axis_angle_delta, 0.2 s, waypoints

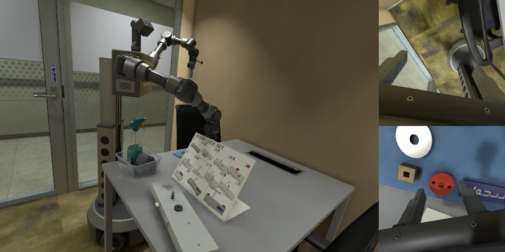R 595 -261 804, 0 0 -100, 98 -20 0, 56. L 426 468 1283, 0 0 -100, 0 -100 0, 110. Base. Camera 464 -1387 1313, 0 97 -26, 99 3 10

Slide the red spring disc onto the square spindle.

right position: 0.0 0.1 -1.6; rotation: -0.05 -0.99 0.17 0.1
left position: 0.0 0.0 0.0
base: 0.0 0.0 0.0
